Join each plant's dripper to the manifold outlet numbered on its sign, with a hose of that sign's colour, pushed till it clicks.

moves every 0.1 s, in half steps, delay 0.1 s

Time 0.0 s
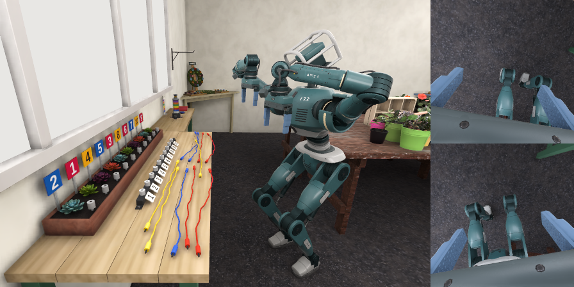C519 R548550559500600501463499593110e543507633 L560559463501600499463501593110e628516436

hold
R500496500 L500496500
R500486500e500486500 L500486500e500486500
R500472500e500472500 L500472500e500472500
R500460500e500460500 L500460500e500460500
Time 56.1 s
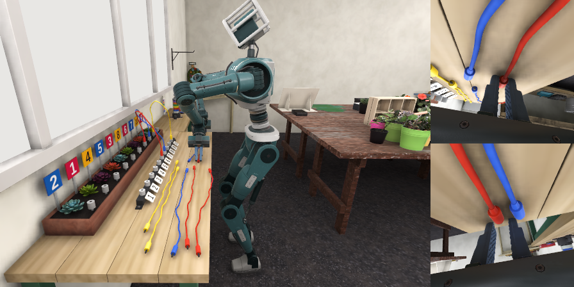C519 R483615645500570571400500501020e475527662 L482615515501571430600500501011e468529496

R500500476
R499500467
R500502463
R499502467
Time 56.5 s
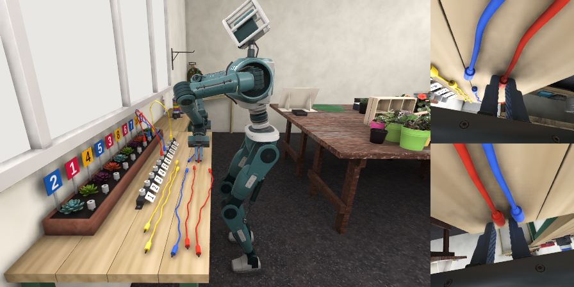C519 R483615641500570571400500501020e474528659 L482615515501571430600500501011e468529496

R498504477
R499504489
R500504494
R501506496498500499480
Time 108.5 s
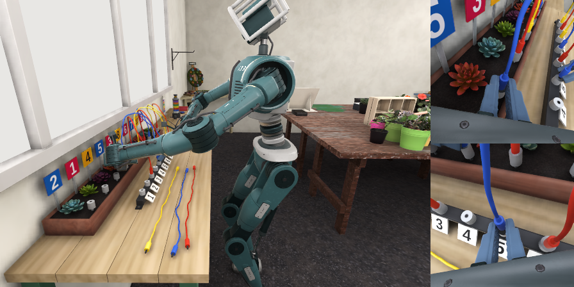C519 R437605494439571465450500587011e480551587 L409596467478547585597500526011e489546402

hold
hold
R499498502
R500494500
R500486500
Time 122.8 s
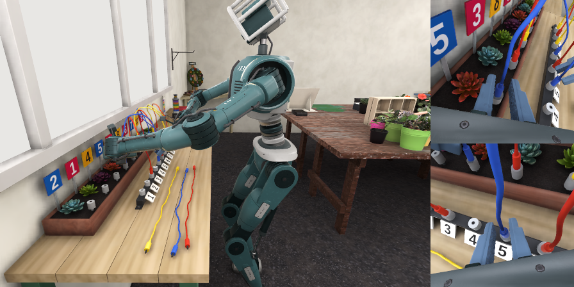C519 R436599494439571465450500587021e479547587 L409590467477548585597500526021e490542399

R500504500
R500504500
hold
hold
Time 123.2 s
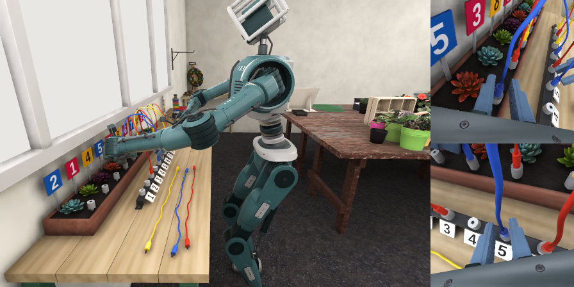C519 R436599494439571465450500587021e479548587 L410590467477548585597500526021e490542399

hold
R502500501 L500500497
R507494504501498498500 L502494491498500499500
R515488507504498498500 L504488483496500499500
R525478514508496497500 L512480471490502499500
R533472520512492492500 L521478457483502498500
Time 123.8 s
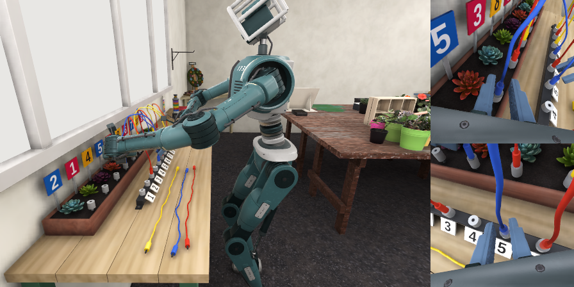C519 R437598495440572465449499586021e479547588 L410589466478549584597500526021e491541398

R534468524518488489500 L529480451476502498500
R533472526522486487500 L537486448470504495500
R529478525526486485500 L540494450467504495500
R526486525527484484500e483452496 L542500454464504496500
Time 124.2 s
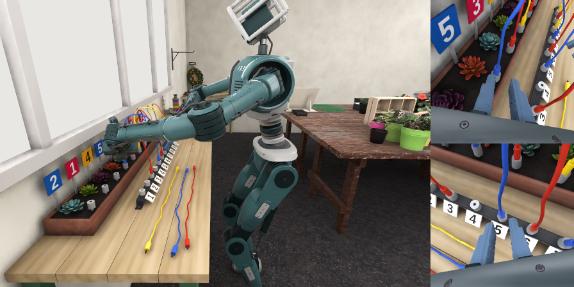C519 R443592499446578469444494582021e477540591 L414585457479560577597502525021e495533390

R523490525528482482500 L542506460463506494500
R521496528528482482500 L543510463463506494500
R518502528528484482500 L539512467463504494500
R515506529528484482500 L539514470463504494500
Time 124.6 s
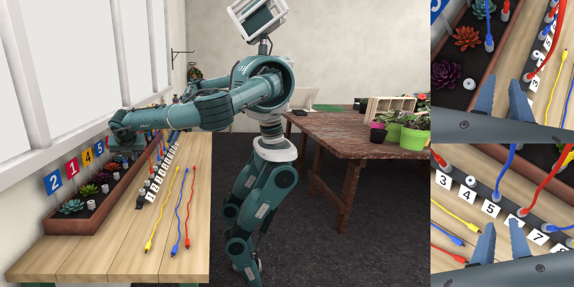C519 R449589505461590481432485571021e474531590 L424585447485581557598505520021e499525385

R512510529528482482500 L536516473463504494500e500474497
R512514529528482482500 L536518476463506494500e493472502
R509514529527484484500 L534520479463506494500e489482507
R509516529527484484500 L535522480461504496500e488486508
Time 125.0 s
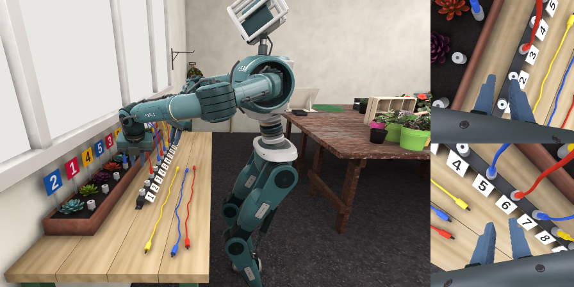C519 R452591511474597497421481558021e472527587 L432588441489594533599506515021e499519384

R509518529527482484500 L534522482461504496500e487490510
R508520528528482482500 L533522480463504494500e480492514
R507518529528482482500 L533522480463504494500
R508518528527482484500 L531522482463506494500
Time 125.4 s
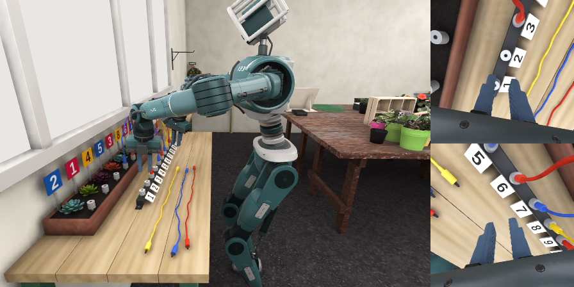C519 R454595516484598511413481546021e471526583 L438592437492599510599507511021e497517386

R508518528529482485500 L533520483463506494500
R506520526530482484500 L531520482461504493500
R506518526528482482500e495500466 L530520481461504496500
R508516525527484484500e495496466 L530518481461504496500
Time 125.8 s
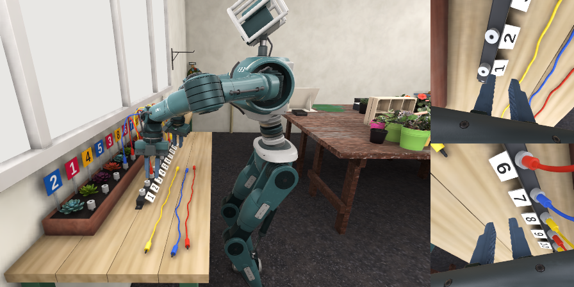C519 R455599523494594533405484528021e469526577 L446597433496598479600505505021e492517390

R510514525527482484500e496502468 L531518482463504494500
R510512525527482484500 L531518479463504494500
R510508522527482484500 L528514479464504496500
R510506519526484485500e496494465 L527510481467504495500
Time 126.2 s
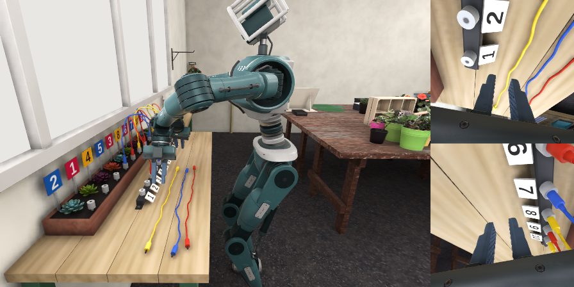C519 R457602529500586551401493513021e468527570 L452601429498589454600503501021e486517397

R507504514519488490500e496488468 L520508483474504496500
R502502510512492495500e497484479 L513504488481502497500
R503500505505496497500 L507502495
hold
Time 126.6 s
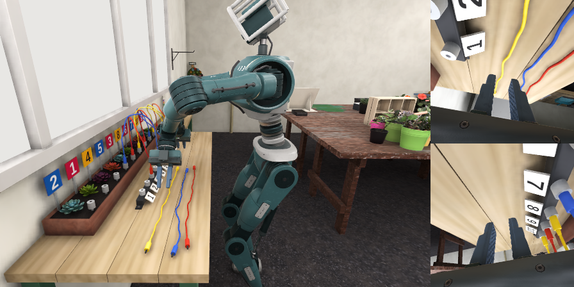C519 R459603532501578563400499503021e468525564 L456602426498578438600500498021e482519402

L500500500500500500500
hold
hold
B500503500
B500508500
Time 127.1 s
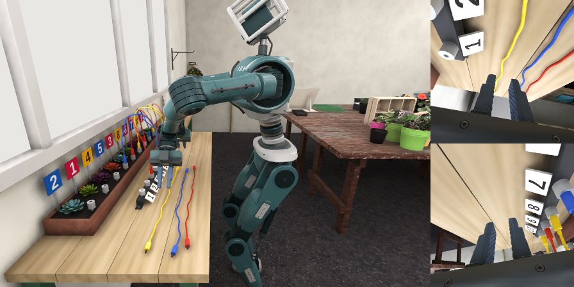C519 R459603532501578563400500502021e467525564 L456602426499577437600500498021e481520402

B500514500
B500519500
B500525500
B501529500
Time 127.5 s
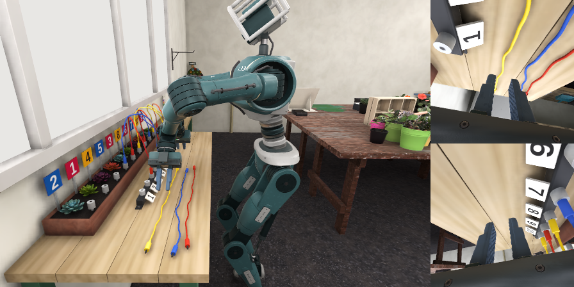C519 R459603528501578563400500502021e467525559 L456602422499577437600500498021e481520397

R498500499 B501533500
B500535500
B500536499
B500536499
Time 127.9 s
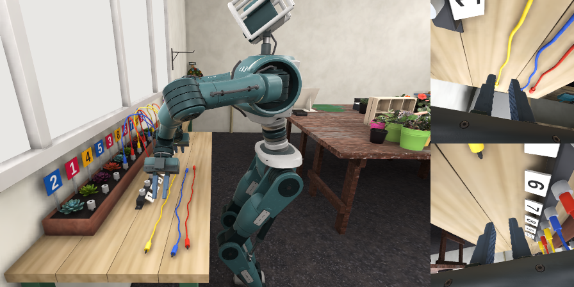C519 R458603514501578563400500502021e467525545 L456603407499577437600500498021e481520383

B501536500
B500535500
B500533500
B500530500
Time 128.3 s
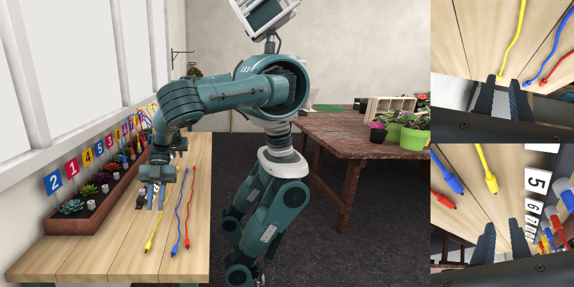C519 R458603498501578563400500502021e467525530 L456603392499577437600500498021e481520368

B501526500
B501521500
B500515500
B500509500
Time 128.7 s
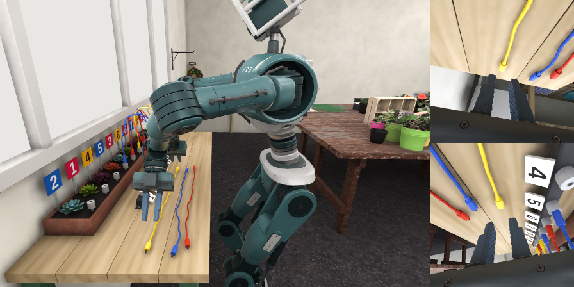C519 R458603487501578563400500503021e467525519 L456603381498578437600500498021e481520357

B500504500
hold
hold
hold
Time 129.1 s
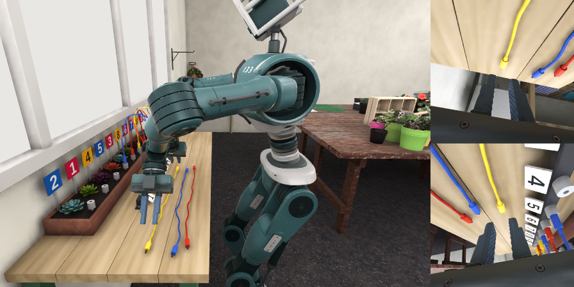C519 R458603485501578563400500502021e467525516 L456602378499577437600500498021e481520354

hold
R500508506503500500500 L500508494497500500500
R501518514506500500500 L500518487494500500500
R500532524511500499500 L500532479492500501500
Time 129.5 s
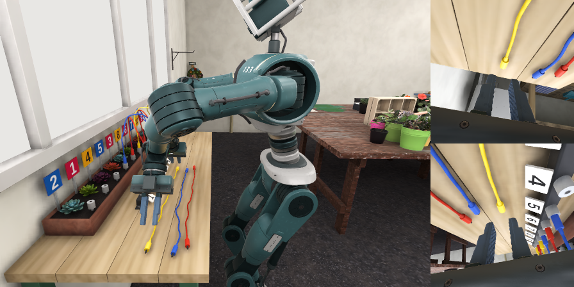C519 R458604485502577564400500502021e467525516 L456604378498577436600500498021e481520355

R499540528514500499500 L499540473490500499500
R501540527513500500500 L500542476490500499500
R500536521508498499500 L498536480492500501500
R500528513504498501500 L499528489
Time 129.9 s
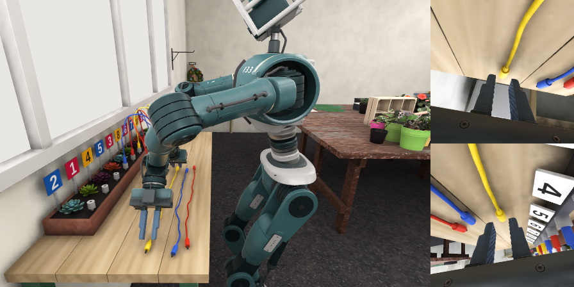C519 R458612491502571571400500503021e468531515 L456612373499572431600500498021e480525356

R499522507 L500520494
R500512503 L500512497
hold
R502504501500500500479 L500502500500500500479
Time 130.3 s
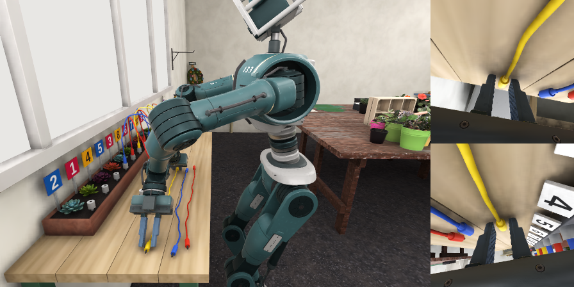C519 R458615492501570572400500502021e469534514 L456615371498571430600500498021e480527357

hold
hold
hold
L498504499
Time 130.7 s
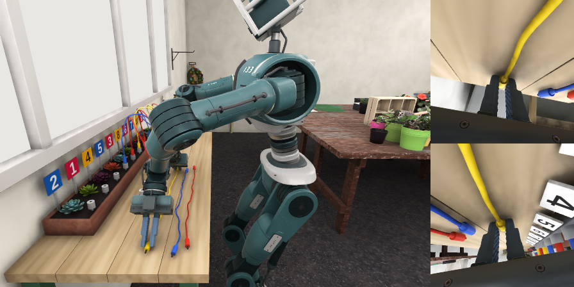C519 R459615492501570572400500502011e469534514 L456615371499571429600500498011e480528357

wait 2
R496496499496502502500 L499494502503500500500
R497484497492504503500 L497484503508500499500
R495462496485506505500 L494462510517500499500
R495444493478508510500 L488442516524500500500
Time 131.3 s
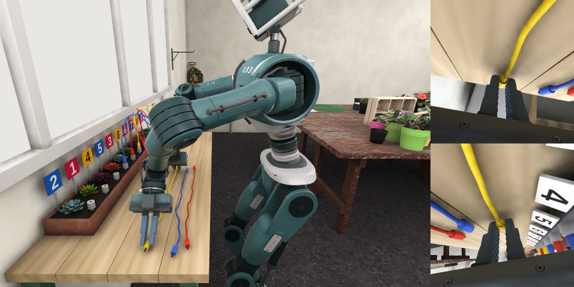C519 R458613492501572569400498504011e468532515 L455613372499574432600500498011e480526356

R490434497471512512500e498442561 L480428523530500499500e523444461
R487432500468514512500e502440565 L474422528533500499500e523446464
R484434500468514512500 L467424535534500500500
R484442497467514514500 L463434537534500500500
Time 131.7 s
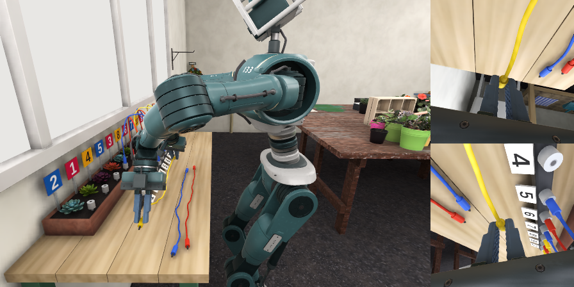C519 R456599491500585552401491513011e468521528 L451598377499587450600500498011e485516348

R484452497467514514500 L461444543535500499500
R484460494467514514500 L458452546535498499500
R484470491467514514500 L456462552537498500500
R484478491467514514500 L456470554536500502500
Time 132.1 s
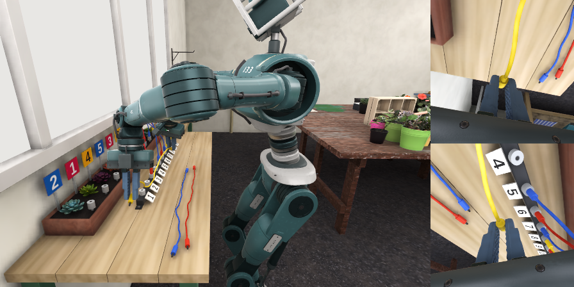C519 R453589490494595530405486526011e472515542 L442586386500596473600500499011e488512345

R482488490469514515500 L456478557536500502500
R484494488469514515500 L455486562534500500500
R483502486466512515500 L454492566535500499500e480512520
R482506487466512515500 L454498569537500500500e479516524
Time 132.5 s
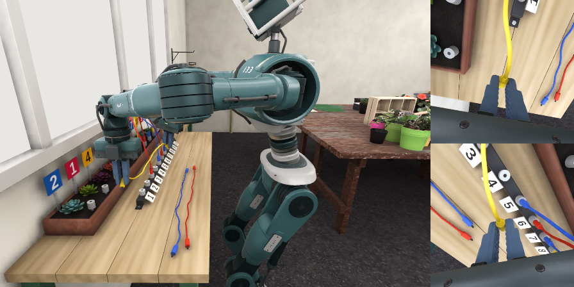C519 R449587488486599509410484540011e477515552 L433582398500600499600500499011e486513347

R483512486466514515500 L453502570536500502500e478516523
R483516486467514514500 L453508570536500502500
R482516484466512515500 L453508573536500502500
R480518486466512515500 L456512576537500500500
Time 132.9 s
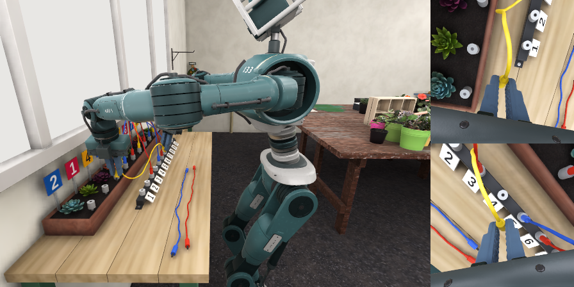C519 R445589485475596486416485552011e482520561 L423583413500597525600500499011e482516353

R482520487466512515500 L458512577537498500500
R482518487466514515500 L458510577536498502500
R482514487466514515500 L461506577534500500500
R481510489467512514500 L463504574534500500500e482534548
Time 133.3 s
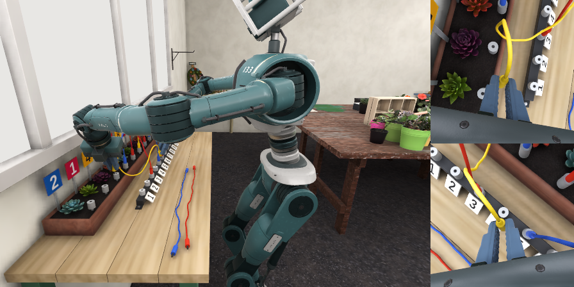C519 R442593482462586466423491563011e489527567 L414585429500587549600500500011e477525361

R481514489468510512500 L471510565533500502500e489536541
R479520487471510512500 L480514551530498502500e495538530
R485522490479508509500 L490518533521500500500e499532523
R491518492486506507500 L494516519513500500500
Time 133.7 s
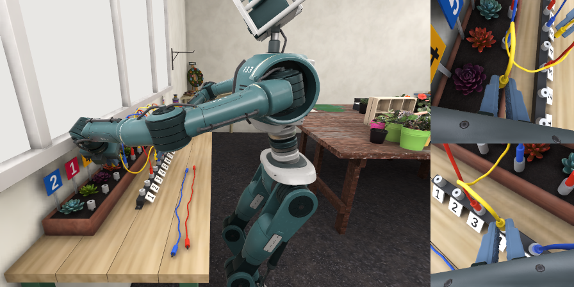C519 R438597479452574452428499570011e495534571 L409588442500574567600500500011e474533370

R495510496 L499510507507500501500
L502504501
hold
hold
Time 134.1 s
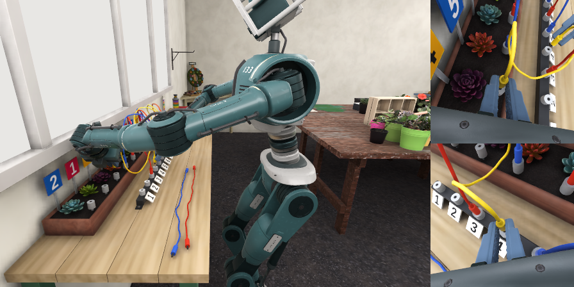C519 R437599478450571450430500571011e496538571 L409590443500571571600500500011e474536372

hold
L500500500
hold
hold
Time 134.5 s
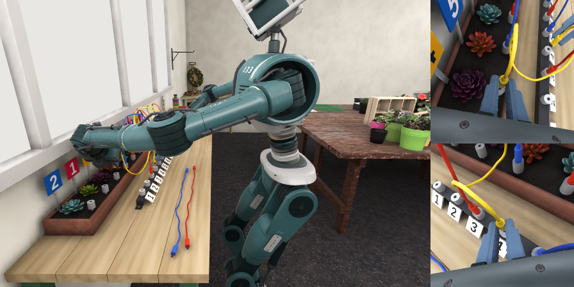C519 R437599478450571450430500571011e496538571 L409590443500571571600500500011e474536372

hold
hold
hold
hold
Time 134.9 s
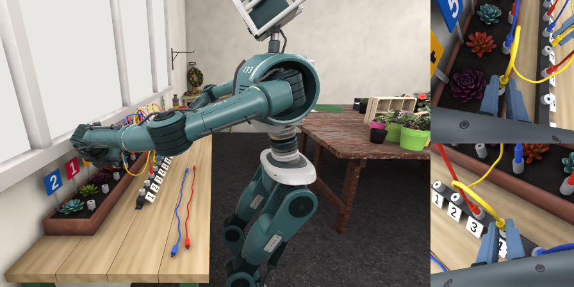C519 R437599478450571450429500571011e496538571 L409590443500571571600500500011e474536372

hold
hold
hold
hold
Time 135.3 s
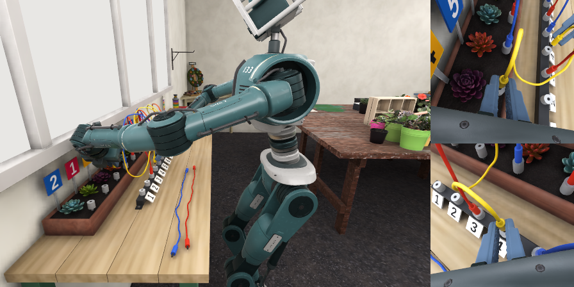C519 R437599478450571450429500571011e496538571 L409590443500571571600500500011e474536372

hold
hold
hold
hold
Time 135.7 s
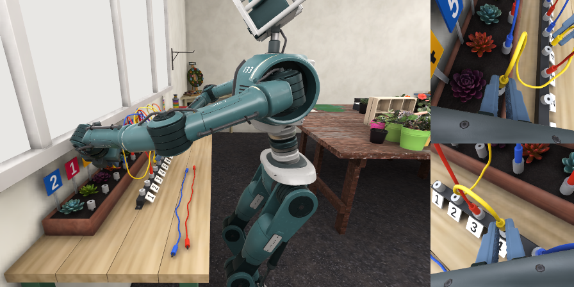C519 R437599478450571450429500571011e496538571 L409590443500571571600500500011e474536372

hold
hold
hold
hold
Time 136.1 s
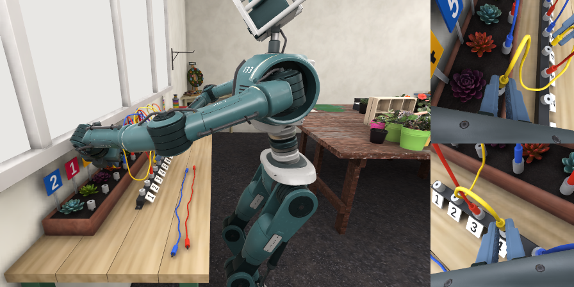C519 R437599478450571450429500571011e496538571 L409590443500571571600500500011e474536372

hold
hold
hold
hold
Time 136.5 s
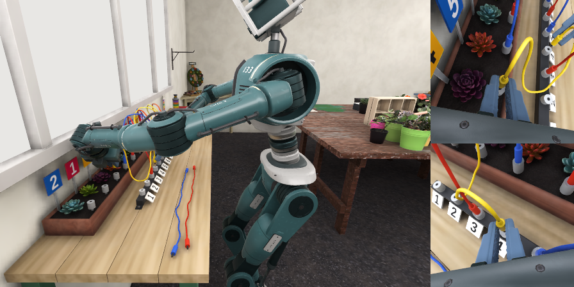C519 R437599478450571450430500571011e496538571 L409590443500571571600500500011e474536372

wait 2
R501506498 L500508500
R501512498 L503514500
R500514497 L503518500
R500516500 L501518498
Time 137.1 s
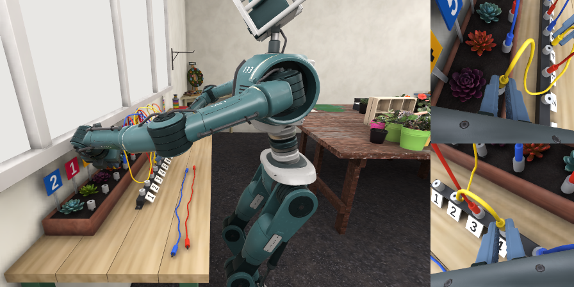C519 R437600478450571450430500571011e496539570 L409591443500571571600500500011e475537372

R500518500501500498500 L500520500498500499500
R500522503503500497500e494500495 L500522500
R500526503504502495500e492500493 L501526498496500499500
R500534506505502494500 L501534496494500498500
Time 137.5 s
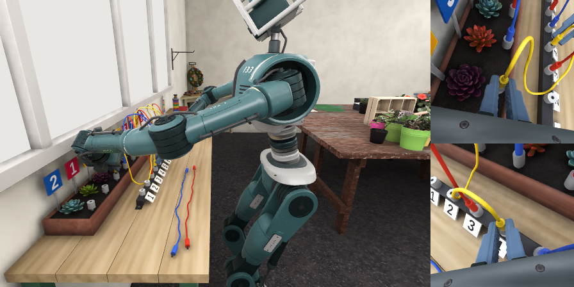C519 R437603478450571450429500571011e496540570 L409594443500571571600500500011e475539374

R501540508505502491500 L500542494491500495500
R501548508506502490500 L501550493
R501544508 L501546493490500497500
R502544510508502491500
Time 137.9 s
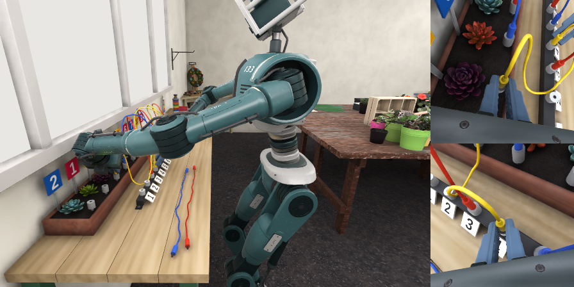C519 R437605478451572451430501571011e495540569 L409596443501571570600499500011e474540376

R502532507507502492500 L501536496493500496500
R500522506503500497500 L501522496497500497500
R500512503500500500500 L501510498500500500500
R500500500499500502500 L500498500503500503500
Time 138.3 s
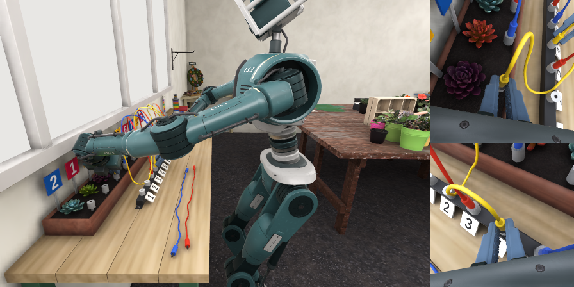C519 R437605478451572451430500571011e495540569 L409597443501572570600499500011e474540376

R500498500499500502500 L502496501
hold
hold
hold
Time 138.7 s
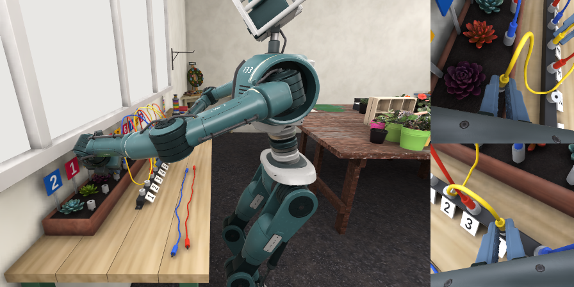C519 R437605478450571450429500571011e496541569 L409597443500571570600500500011e475540374

hold
R500498497
R500496497
hold
hold
R500496497499500502510 L502496501503502500510
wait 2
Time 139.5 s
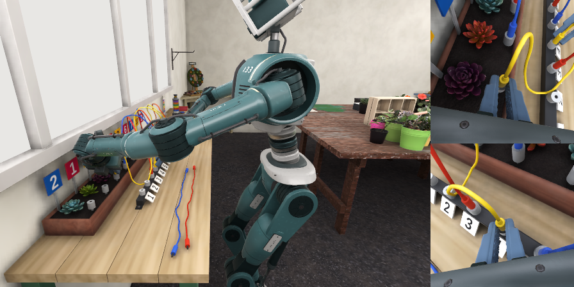C519 R437605478450571450430500571011e496541569 L409597443500571570600500500012e475540374

hold
R503498505 L500500494
R509492511503500500500 L500492487497498500500
R521486518507496498500 L503484471493498499500
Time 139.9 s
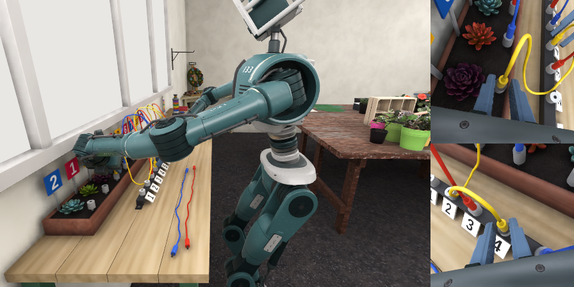C519 R437604478450571450429500571021e496541569 L409596443501570571600500499021e475540374

R534482524511494496500 L509480455489498498500e506470463
R548486530518490494500 L522484440483498498500
R558496531523488491500 L536492431476498498500
R562506529529484488500 L547502424471498497500
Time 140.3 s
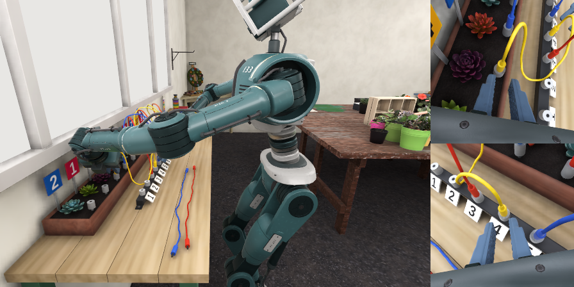C519 R442601482453574453427497569021e499536574 L411593436500575566600499501021e477535366

R560510525532482488500e492474501 L552508424469498497500
R556512521533482489500e482476493 L554510428466498497500
R549512516533484489500 L556510435466498497500
R542510512534484487500 L556510440467496495500
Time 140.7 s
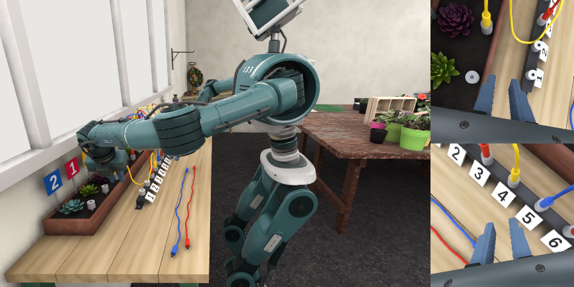C519 R456603489465588467418488557021e498530575 L422593419500589546600498503021e483528354

R536508510534484487500 L557512446467496495500e519470472
R530506508533482489500 L557514452464498496500e515472479
R525506505532484488500 L559514456464498496500e509474487
R520506501532484488500 L558514460467498495500
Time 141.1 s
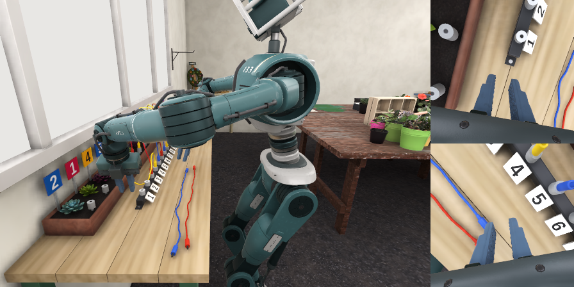C519 R464604491474595484412484545021e491528569 L432595408501597526600498506021e487522347

R515504497534484487500 L558514463467496495500
R511502493533484489500 L559512469466496497500
R508502494533484489500 L560514470464498496500
R509502492533484489500 L560514473464498496500
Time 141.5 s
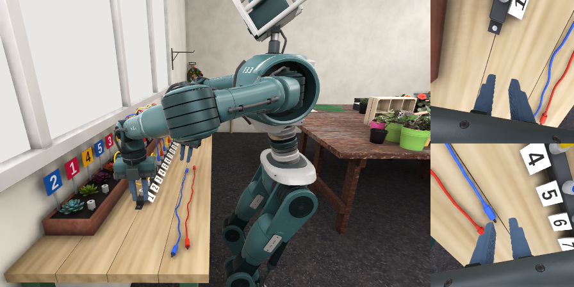C519 R468605491484598507405483527021e481527558 L446598400503600498600497509021e489519345

R508502491534484487500 L562516474466498497500
R508500491534484487500 L561514475466498497500
R509500489533484489500 L562514474466496494500
R513500490533484489500e475498428 L563514472464496496500
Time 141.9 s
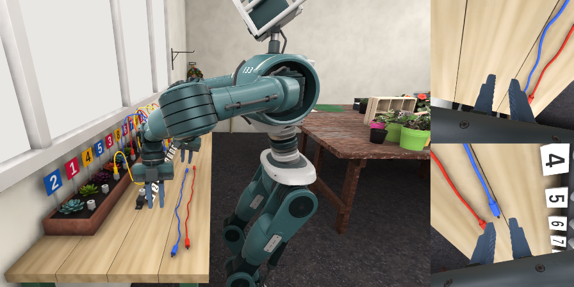C519 R469605489491595530402487512021e473527543 L459601394505596474599498511021e487519347

R518500494533484489500 L564516471464498496500
R522500495532486488500 L563514467466498497500
R530502496532486488500e488504434 L561514463469498497500
R530500499526488491500e491496437 L551510465473498498500
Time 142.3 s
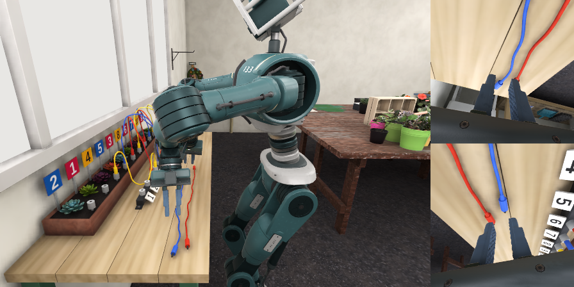C519 R472605488493587548400492499021e469528528 L470603389507588453599499514021e484521351

R524500500519492493500e493492452 L536506473479498497500
R514502502511496496500e497494473 L521504484487498497500
hold
hold
